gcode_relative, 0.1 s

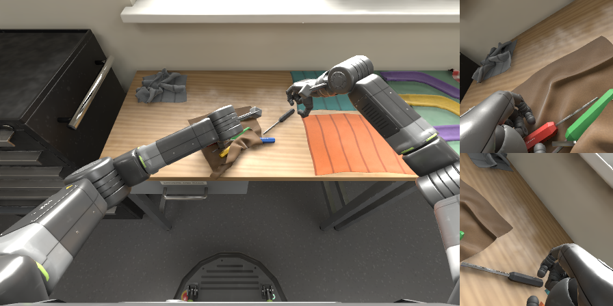R 603 -221 853, 0 0 -100, 91 42 0, 16, tips 17 25 107, 17 69 108, 6 44 74, -10 40 66, -21 39 59. L 529 46 781, 0 0 -100, -88 -47 0, 17, tips 17 -25 107, 17 -69 108, 6 -44 74, -10 -40 66, -22 -39 59. Base. Head 0 52. Camera 101 -1 1338, 56 0 -83, 0 -100 0

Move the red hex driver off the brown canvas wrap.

T1 G91 G1 X0.0 Y0.0 Z0.0 A0.0 B0.0 C0.0 S16.4
T2 G91 G1 X0.0 Y0.0 Z0.0 A0.0 B0.0 C0.0 S16.3
